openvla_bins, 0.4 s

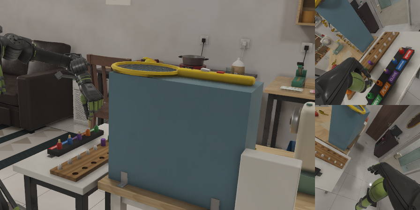R -507 -52 1027, -5 96 27, 81 19 -55, 96, tips 15 -12 123, 21 106 124, 4 106 125, -13 107 122, -28 104 102. L -280 49 1396, -2 97 23, -65 -19 74, 0, tips 15 -36 124, 16 -55 125, 7 -44 67, -10 -42 59, -22 -41 54. Base. Camera 538, 4 -96 -27

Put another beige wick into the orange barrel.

128 128 128 128 128 128 255 128 128 128 128 128 128 128 128 128 128 128 128 128 128 128 124 131 128 128 128 128 1 128 128 128 128 128 128 128 128 128 128 128 128 128 128 128 128 128 128
